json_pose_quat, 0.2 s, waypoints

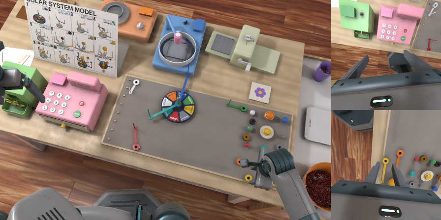R 239 -565 84, 1 0 -100, 96 -29 0, 44. L 492 246 305, 0 0 -100, 0 -100 0, 128. Base. Camera 83 -232 1177, 37 -1 -93, -4 -100 -1
{"right": {"position": [0.239, -0.565, 0.084], "rotation": [0.000, -0.805, -0.594, -0.003], "gripper": 0.044}, "left": {"position": [0.492, 0.246, 0.305], "rotation": [0.001, -1.000, 0.000, 0.000], "gripper": 0.128}, "base": [0.000, 0.000, 0.000]}

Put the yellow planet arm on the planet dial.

{"right": {"position": [0.239, -0.566, 0.082], "rotation": [-0.001, -0.806, -0.592, -0.001]}, "left": {"position": [0.493, 0.246, 0.305]}}
